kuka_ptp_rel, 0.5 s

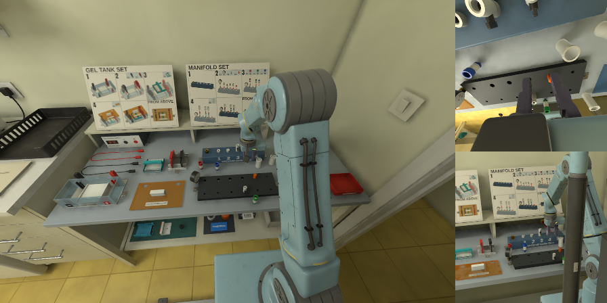R joints -12 28 -6 109 -9 51 -10, 531 58 99, 0 0 -100, 0 -100 0, 29. Torso joints 445. Base. Head -4 44. Camera 22 179 636, 72 -5 -70, -7 -100 0

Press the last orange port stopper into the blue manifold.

PTP_REL {A1 1.40, A2 -2.80, A3 -0.51, A4 12.00, A5 3.80, A6 -10.83, A7 0.03}
